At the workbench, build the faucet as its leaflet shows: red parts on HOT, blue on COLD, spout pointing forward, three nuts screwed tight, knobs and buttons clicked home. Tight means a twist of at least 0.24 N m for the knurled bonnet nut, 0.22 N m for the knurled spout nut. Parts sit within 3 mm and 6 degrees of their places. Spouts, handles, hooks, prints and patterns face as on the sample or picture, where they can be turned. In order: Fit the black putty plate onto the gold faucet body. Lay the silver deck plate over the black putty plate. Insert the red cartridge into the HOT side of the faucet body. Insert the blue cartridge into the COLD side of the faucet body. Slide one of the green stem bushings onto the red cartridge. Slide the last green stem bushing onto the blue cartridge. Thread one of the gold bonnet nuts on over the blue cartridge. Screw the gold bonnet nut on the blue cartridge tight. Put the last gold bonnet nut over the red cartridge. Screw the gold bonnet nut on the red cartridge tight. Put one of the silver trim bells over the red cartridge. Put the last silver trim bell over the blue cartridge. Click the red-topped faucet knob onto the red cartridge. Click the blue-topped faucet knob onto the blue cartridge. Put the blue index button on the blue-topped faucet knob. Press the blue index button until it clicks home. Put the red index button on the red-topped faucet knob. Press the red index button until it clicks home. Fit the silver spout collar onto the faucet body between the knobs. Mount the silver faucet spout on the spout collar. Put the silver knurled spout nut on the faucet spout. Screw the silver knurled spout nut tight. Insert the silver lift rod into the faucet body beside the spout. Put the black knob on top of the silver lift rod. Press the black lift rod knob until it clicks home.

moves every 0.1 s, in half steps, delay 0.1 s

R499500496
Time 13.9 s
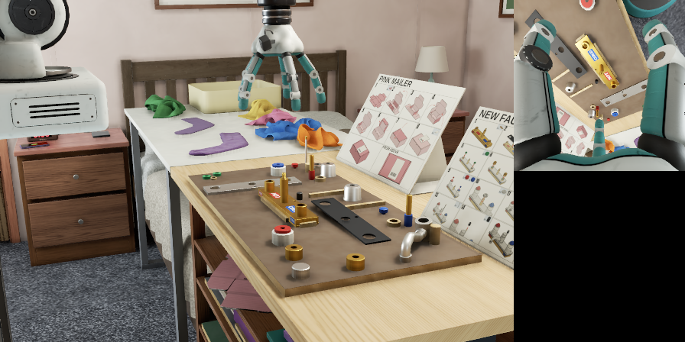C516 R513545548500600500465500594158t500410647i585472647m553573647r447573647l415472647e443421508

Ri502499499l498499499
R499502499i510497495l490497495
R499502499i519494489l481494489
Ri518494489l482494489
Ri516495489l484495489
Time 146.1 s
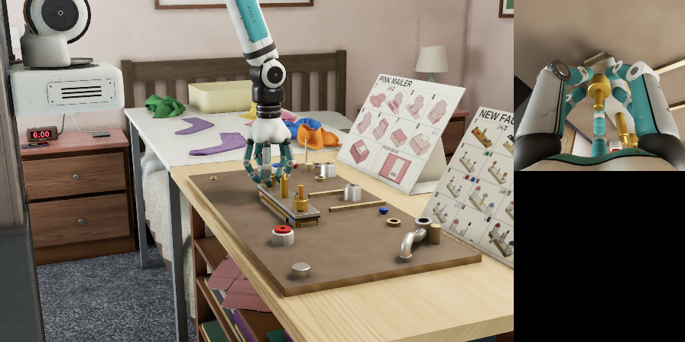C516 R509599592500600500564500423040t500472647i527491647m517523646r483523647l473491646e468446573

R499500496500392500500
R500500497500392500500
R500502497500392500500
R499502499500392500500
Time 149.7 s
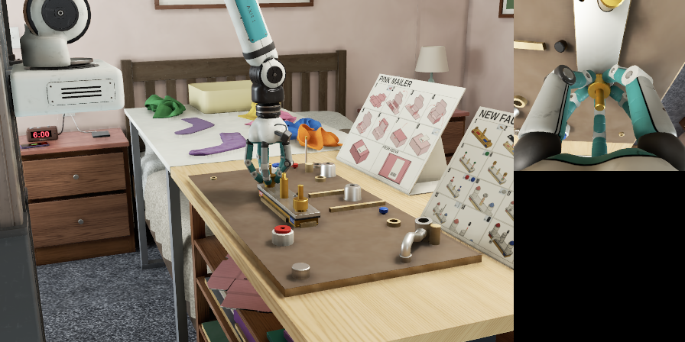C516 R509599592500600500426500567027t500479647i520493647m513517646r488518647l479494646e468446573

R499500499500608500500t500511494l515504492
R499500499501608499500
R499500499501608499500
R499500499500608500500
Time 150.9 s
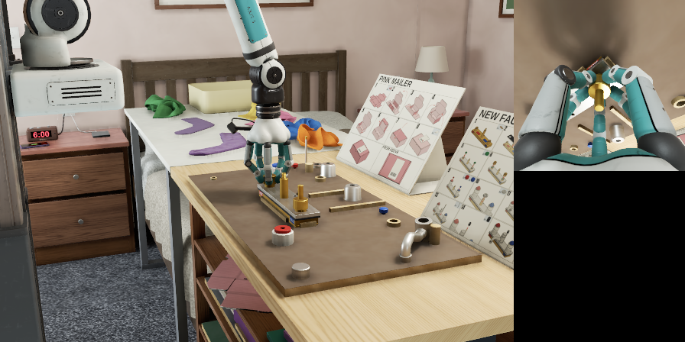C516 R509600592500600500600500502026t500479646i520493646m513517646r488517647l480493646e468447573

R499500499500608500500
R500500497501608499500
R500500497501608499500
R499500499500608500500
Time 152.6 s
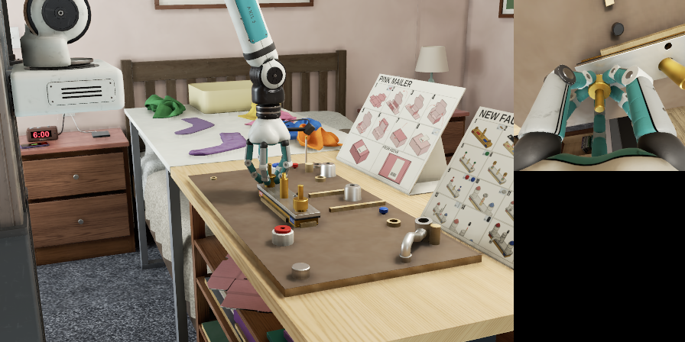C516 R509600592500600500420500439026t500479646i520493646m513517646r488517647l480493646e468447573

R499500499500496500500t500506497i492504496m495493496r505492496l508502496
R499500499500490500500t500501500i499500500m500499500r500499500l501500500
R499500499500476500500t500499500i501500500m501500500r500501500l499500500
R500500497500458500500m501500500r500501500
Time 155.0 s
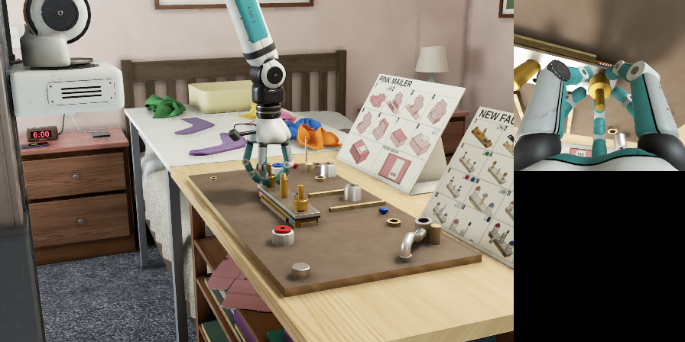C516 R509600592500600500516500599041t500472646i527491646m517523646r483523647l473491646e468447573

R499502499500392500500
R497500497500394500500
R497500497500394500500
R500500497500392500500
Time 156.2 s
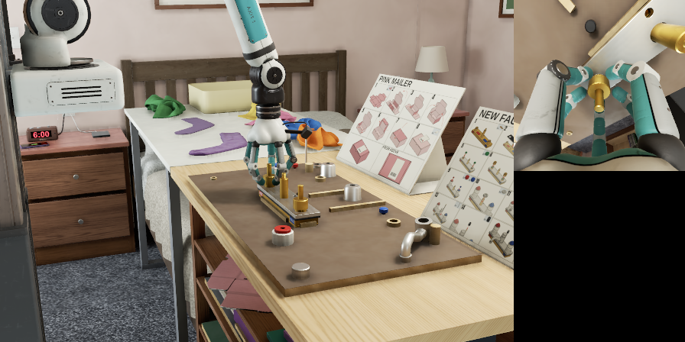C516 R509600592500600500402500480041t500472646i527491646m517523646r483523647l473491646e468447573

hold
R499500496500504500500i500501500r501499500
R499500496500508500500t500504500i496502500m498497500r503496500l503501501
R499500499500514500500t500505500m497496500
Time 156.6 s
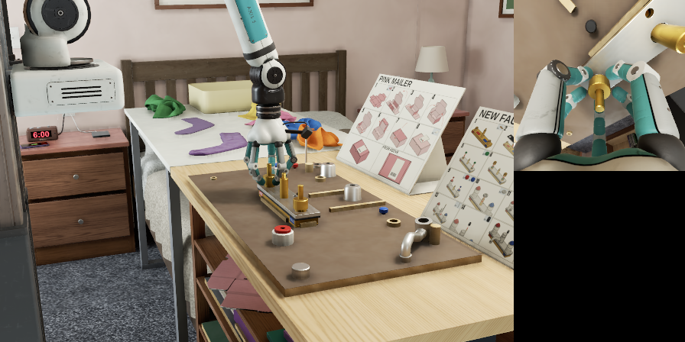C516 R509600592500600500401500483039t500473646i526491646m516522647r484522647l473491646e468447573

R499502499500520500500t500505500i495501500r503495500l504502500
R499502499501542499500t500505500i495501500m497496500r503495500l506502500
R500502497501566499500t500505500i495501500m497496500r503495500
R500500497500586500500t500499500i495502500m497496500r504495500l505502500
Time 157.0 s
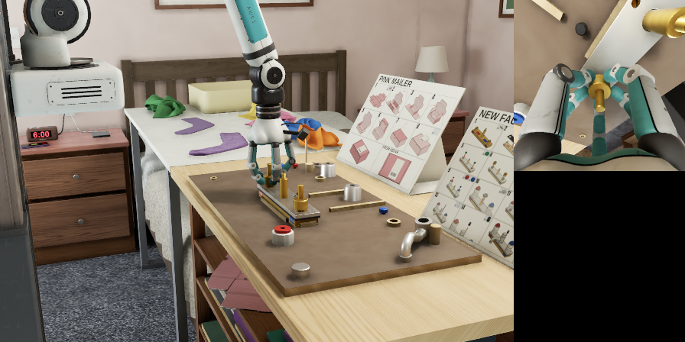C516 R509600592500600500401500514029t500478647i521492647m514519647r487518648l478493647e468446573

R499502499500600500500t500503498i496502498m497496498r504495497l505502497
R499502499500606500500t500510494i487505492m491489492r509487491l514504492
R500502497500608500500t500517491i479508486m486482486r513481485l521507486
R500502497500608500500t500518491i477509485m485481486r514479485l523507486
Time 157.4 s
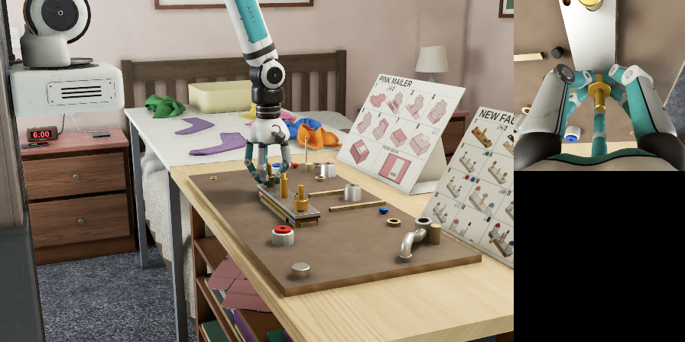C516 R509600592500600500445500584026t500479646i520492646m513517646r488517647l480494646e468447573

R497500497501608499500
R497500497501608499500
R499500499500608500500t500516491m486481486
R499500499501608501500r513479485
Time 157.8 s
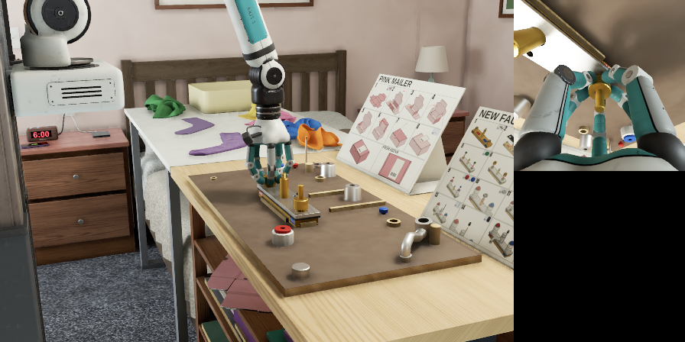C516 R509600592500600500512500599025t500479646i520492646m512517646r488517647l480493646e468447573

R499500499500608500500
R499500499500608500500
R499500499500608500500
R500500497501608499500
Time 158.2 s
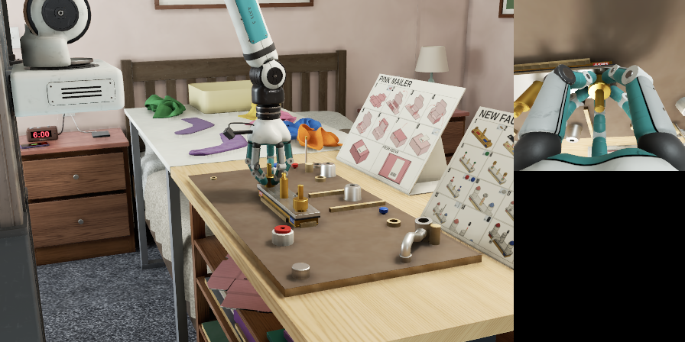C516 R509600592500600500579500561025t500479646i520492646m512517646r488517647l480493646e468447573

R499500499501608499500
R499500499500610500500
R500500497500610500500i479510486m487481486
R500500497500608500500
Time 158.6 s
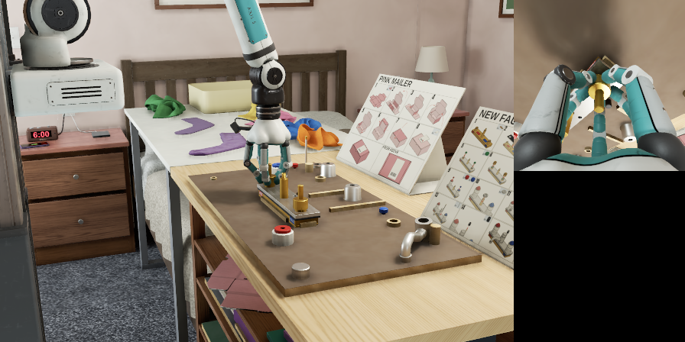C516 R509600592500600500597500476025t500479646i520492646m512517646r488517647l480493646e468447573

R499500499501608499500
R499500499501606499500
R500500497500602500500
R500500497500596500500
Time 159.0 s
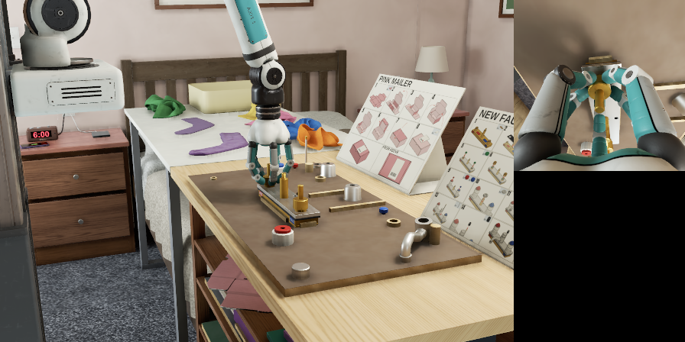C516 R509600592500600500561500421025t500479646i520493646m512517646r488517647l480493646e468447573

R500500497501582499500
R500500497501568499500
R499500499500562500500
R499500499500562500500r512478485
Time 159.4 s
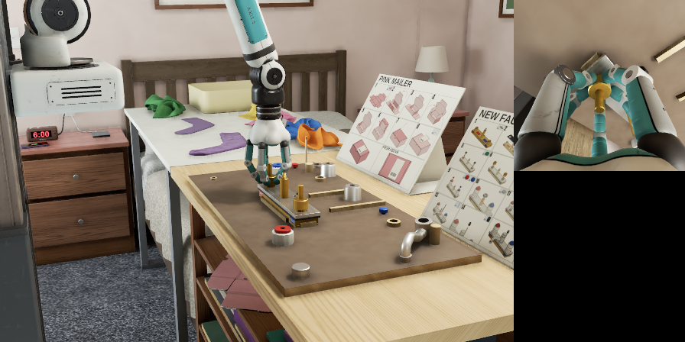C516 R509600592500600500512500401025t500480646i520492646m513516646r489517647l480494646e468447573

R497500497500562500500
R499498496500562500500
R500500497500562500500i479513486m484482486r509476485l522504487
R500500497500562500500
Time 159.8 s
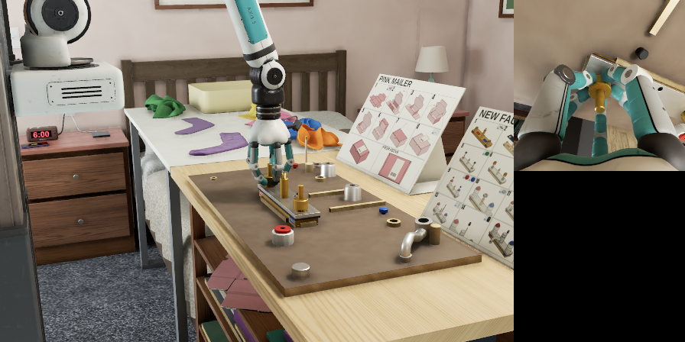C516 R509600592500600500467500405026t500480646i519490646m515515646r491518646l480496646e468447573

R499498496500564500500i480515486m482484486l522502487
R499498496500560500500
R499500496500544500500i480517486m481485486r506474485l522500488
R499498496500530500500
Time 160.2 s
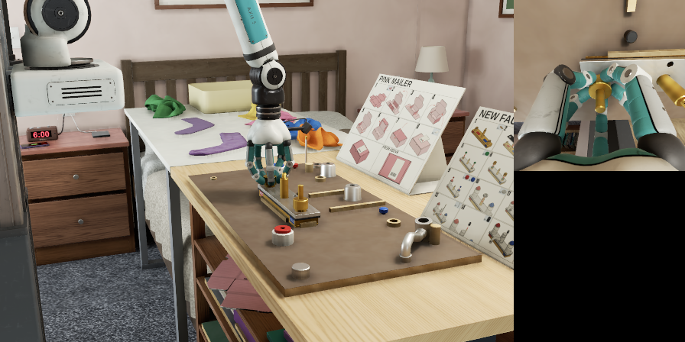C516 R509600592500600500433500426026t500479646i519489646m516514646r492519646l481497646e468447573

R499498496500522500500i481519486m479486486r504473485l522498488
R500502497500494500500
Ri481520485m478487486r503472485l522496488
hold
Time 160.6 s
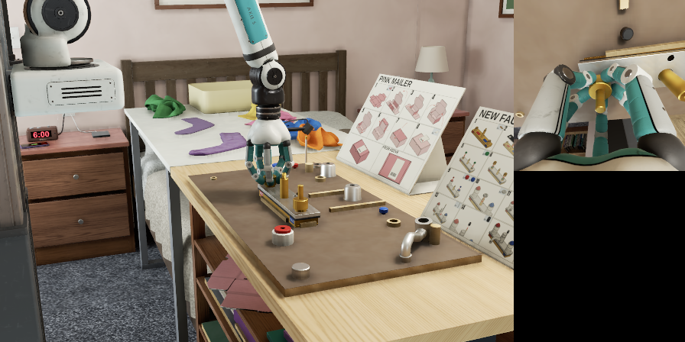C516 R509600592500600500434500425026t500479646i520490646m515515646r491518646l481496646e468447573

hold
Rt501516492i481520486m478487486r503472485l523496488
Rt500510495i486509492m486491492r505483491l514498493
R497500497t500502499i498502499m498498499r500497499l503500499
R497498497t500499500i501500500m501500500r500501500l499500500
R500498497i501501500m500501500r499500500
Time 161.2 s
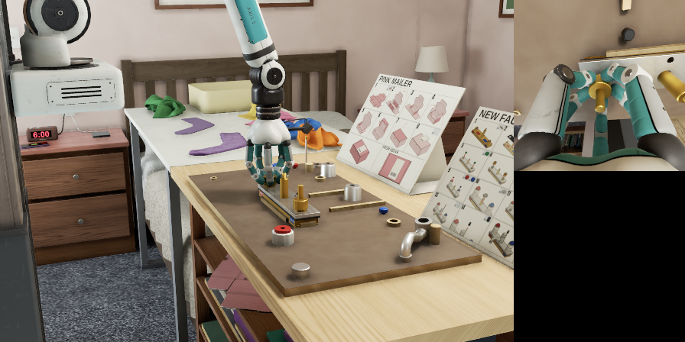C516 R509600592500600500434500425029t500478646i521489647m517515647r492520647l480496646e468447573

R500494497t500499500r498500500
R499484496i501501499m499501499l500499499
R499466499500498500500t500497499i504500499m501504499r497502499l497498499
R503444503500490500500t500492499i508499499m503508499r492506499l492496499
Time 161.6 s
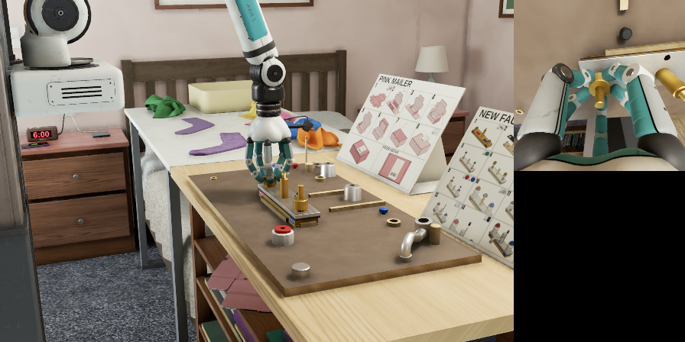C516 R509595592500600500434500425033t500475646i523490646m517518646r489521646l477494646e466444572

R514430514500482500500t500488500i510499501m504510501r491508500l488495501
R532430533500478500500i509499501m504509501r492507501
R549446553500476500500l494497501
R560476567501476501500i503500500r497502500
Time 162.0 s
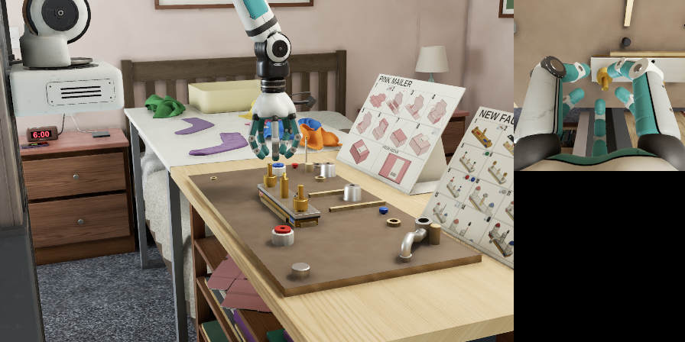C516 R515582599501600500446500416053t500464646i532489647m521527647r481528647l467490647e461439572

R566502573501476501500m500502500
R569520573500476500500
R566530573500476500500
R563534570501476499500
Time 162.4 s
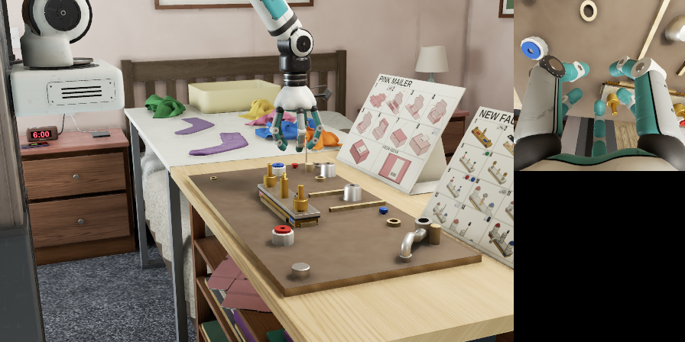C516 R530585615499600499461499408056t500464646i533489647m521529647r479529647l466489647e468451580

R563536570501476499500
R564536568501476499500
R563538567501476499500
R556536560501478499500
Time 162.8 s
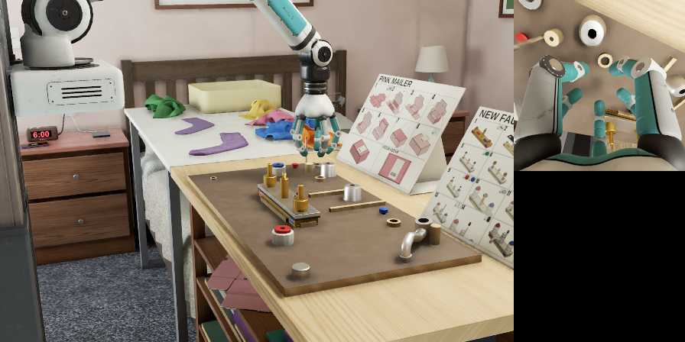C516 R543593631499600499479499402056t500464646i534489647m521529647r479529647l466489647e475469588

R545532548501484499500
R531522531501490499500
R515514516501494499500
R504506504
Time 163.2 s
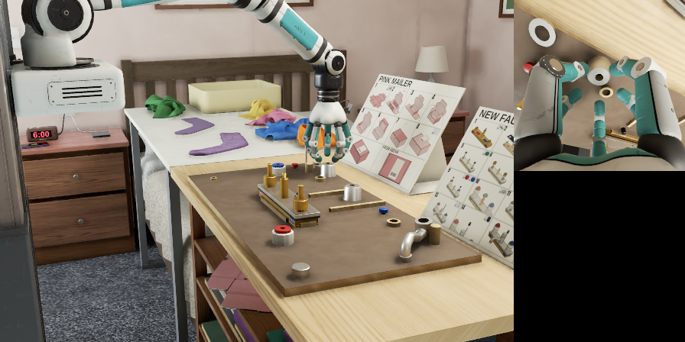C516 R550598639499600499487499401056t500464646i534489647m521529647r479529647l466489647e477483591

hold
hold
R499510499
R501518499
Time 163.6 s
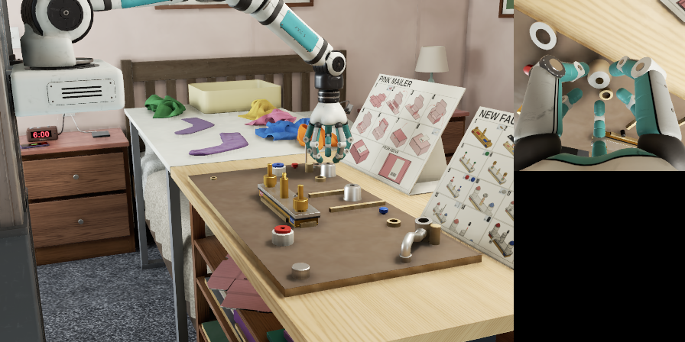C516 R551599639500600500488500401056t500464646i534489647m521529647r479529647l466489647e477484591

R500526497
R500526497501500499500
R499526499
R499520499
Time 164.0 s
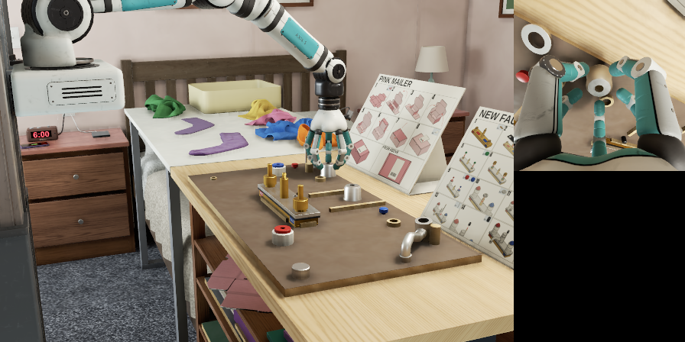C516 R551604639500600500488500401056t500464646i534489647m521529647r479529647l466489647e478488592

R497512497
hold
hold
hold
hold
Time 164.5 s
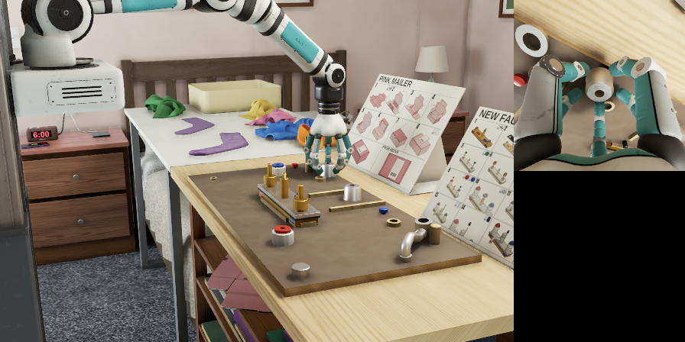C516 R551606639500600500488500401055t500464646i533489647m521529647r479529647l467489647e478489592

Rt500501500i499501500m499499500r501499500l502500500
R500500497t500505500i496502500m497496500r503496500l505501500
hold
Rt500505500i495501500m497496500r503496500l505502500
Rt500505500i495501500m497496500r503496500l505502500
Rt500505500i495501500m497496500r503496500l505502500
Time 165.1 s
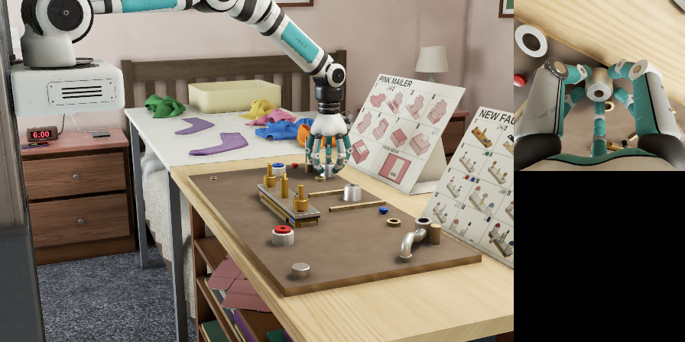C516 R551606639500600500488500401044t500470646i528491647m518524647r482525647l472491647e478489592

Rt500505500i495502500m497496500r503496500l505502500
Rt500502500i495502500m497496500r503496500l505502500
Ri499501499m499498499r501498499l502501499
Rt500504498i494502497m496494497r504494497l507502497
R499500499t500506497i492502496m495493495r505493496l509503495
R497490497
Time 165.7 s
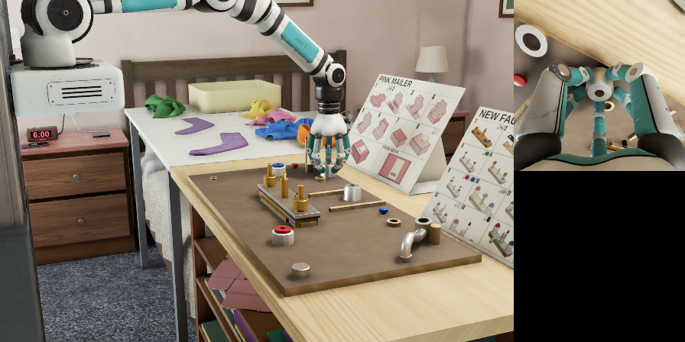C516 R551606639500600500488500401038t500473647i525492647m516522647r484522647l475492647e478489592

R492476491m495494497
R479462476l508502497
R464454457
R448450439
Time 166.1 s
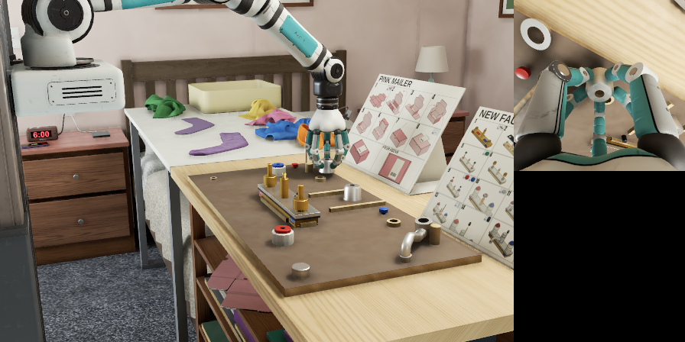C516 R548600636500600500488500401038t500473646i525492646m516522647r484522647l475492647e476477590

R436452426
R429456422499498501500
R427460420
R426462419
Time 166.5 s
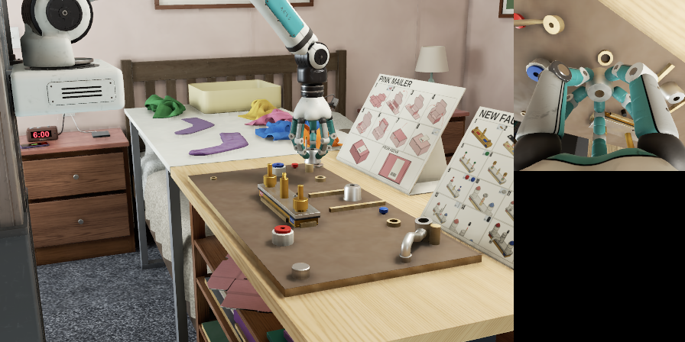C516 R535590621501600500489500401038t500473646i525492646m516522647r484522647l475492647e470455582

R427464417
R426468419501498501500
R427472420
R433482426499498501500
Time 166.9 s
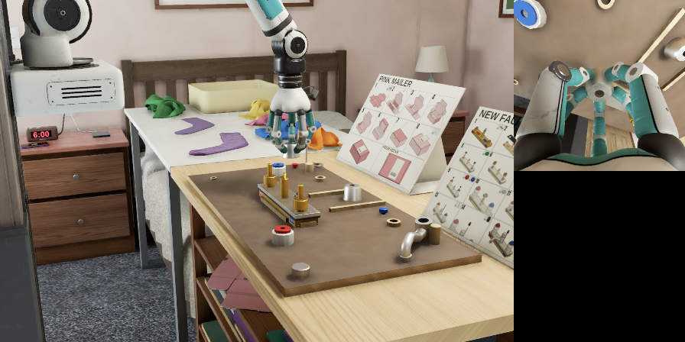C516 R519582604501600501489501401038t500473646i525492646m516522647r484522647l475492647e461439573

R444494437
R464508457
R482516476
R493512490
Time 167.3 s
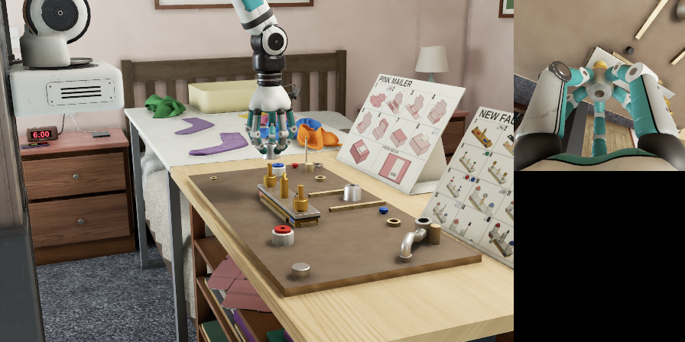C516 R509582592500600500490500400038t500473646i525492646m516522647r484522647l475492647e458435569

R497504497
hold
hold
R499506499
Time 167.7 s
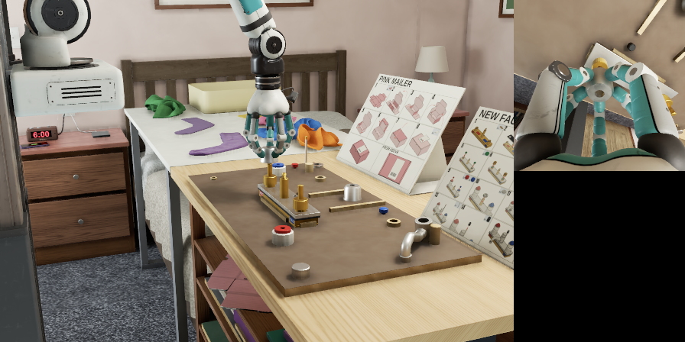C516 R509583592500600500490500400038t500473646i525492646m516522647r484522647l475492647e458435569

R501514499
R501526499
R500538497
R497540497
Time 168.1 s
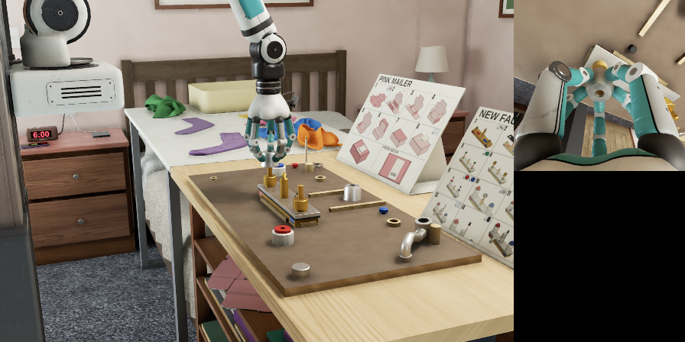C516 R509588592500600500490500400038t500473646i525492646m516522647r484522647l475492647e462439570

R497534497
R499524499
R499516499
R500508497i493503497m494494497l508501496
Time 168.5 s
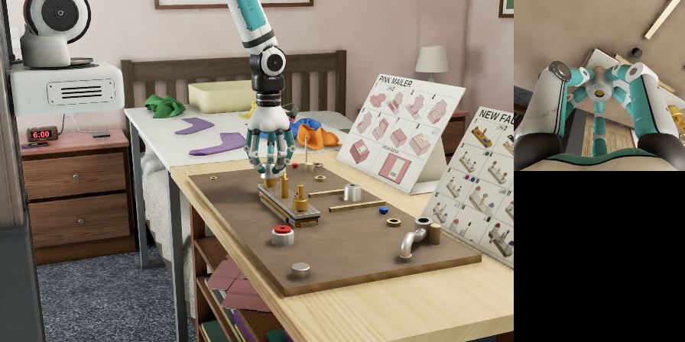C516 R509593592500600500490500400038t500473646i525492646m516522647r484522647l475492647e464442571

hold
hold
hold
R499506499
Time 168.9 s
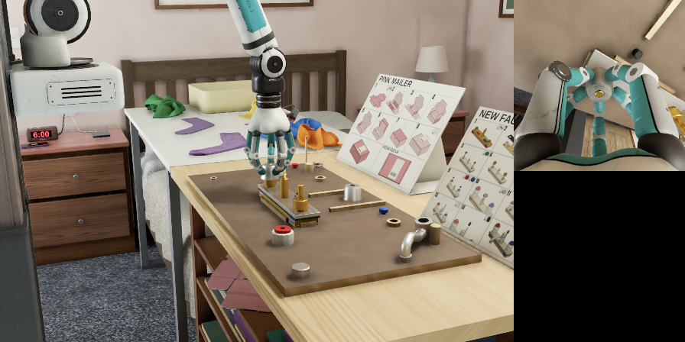C516 R509593592500600500490500401038t500473646i525492646m516522647r484521647l475491646e465442571

R499512499
R499518499
R499522499
R497520497
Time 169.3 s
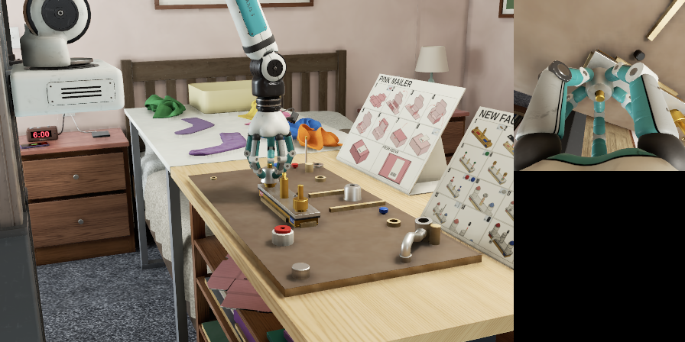C516 R509597592500600500490500400038t500474646i525492646m516522647r484521647l475491646e466445572

R499514496
Ri493501497l508503497
hold
R499500499
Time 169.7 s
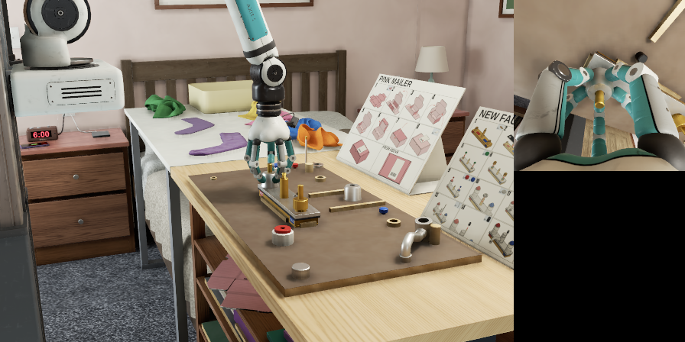C516 R509598592500600500490500401037t500473646i525492646m516522647r484522647l475492646e467446573

hold
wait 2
Rt500503499i496501499m497497499r503497499l504501499
Rt500500499i499500500m500499500r500499500l501500500
R499498499t500499500i501500500m500501500r500501500l499500500
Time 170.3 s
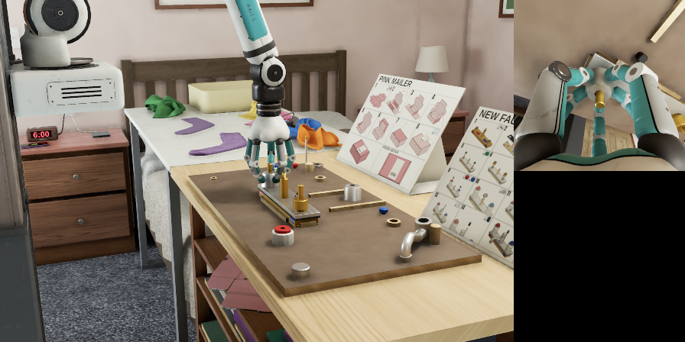C516 R509598592500600500490500400039t500473646i525491647m516522647r484522647l474492647e467446573

R499496499m500501500r500501500
R497486497t500499500i501500499m500501499r500501499l499500499
R500474497t500499500i501499500m501501500r499501500
R507454496t500495500i505498500m503504500r497504500l495498500
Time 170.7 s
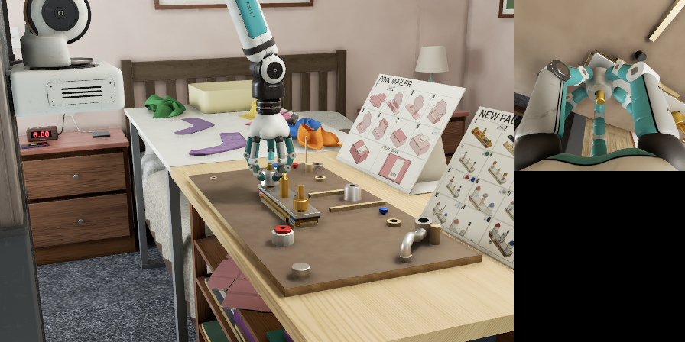C516 R509595592500600500490500400042t500471646i527491646m517524647r483523647l473491646e466443572

R521436493t500493500i507498500m504506500r496506500l493498500
R548438489m504505500
R575454485r498503500
R595478482m501501500
